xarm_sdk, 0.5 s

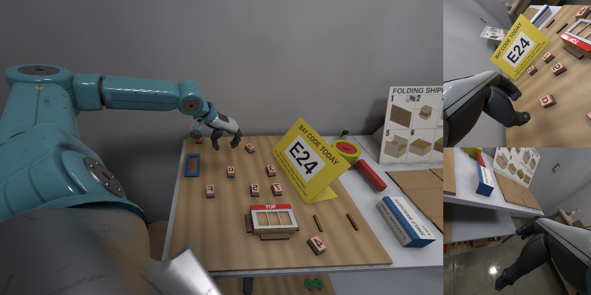R 487 -316 83, 0 0 -100, 100 0 0, 96, tips 15 -12 123, 21 106 124, 4 106 125. L 438 430 140, 6 14 -99, -91 41 1, 39, tips 15 -20 124, 21 -74 126, 4 -74 125. Base. Head 49 41. Camera 109 64 553, 49 58 -65, 76 -65 0
right.set_servo_cartesian([487.5, -315.9, 83.2, 180.0, 0.0, 90.0])
right.set_gripper_position(850)
right.move_thumb(15.0, -12.0, 123.1)
right.move_index(21.2, 105.6, 124.3)
right.move_middle(4.0, 106.3, 125.3)
left.set_servo_cartesian([438.2, 429.8, 139.8, 179.6, 8.8, -114.6])
left.set_gripper_position(347)
left.move_thumb(15.4, -19.8, 124.0)
left.move_index(21.1, -73.7, 125.6)
left.move_middle(4.2, -74.2, 125.4)
base.move(0.0, 0.0, 0.0)
head.move(49.5, 40.7)

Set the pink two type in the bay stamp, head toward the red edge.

right.set_servo_cartesian([487.5, -315.7, 83.1, 180.0, 0.0, 90.0])
left.set_servo_cartesian([456.3, 571.6, 120.7, 179.9, 13.2, -124.9])
left.set_gripper_position(351)
left.move_thumb(15.6, -19.6, 124.0)
left.move_index(21.0, -73.9, 125.6)
left.move_middle(4.2, -74.7, 124.9)
head.move(49.4, 40.7)
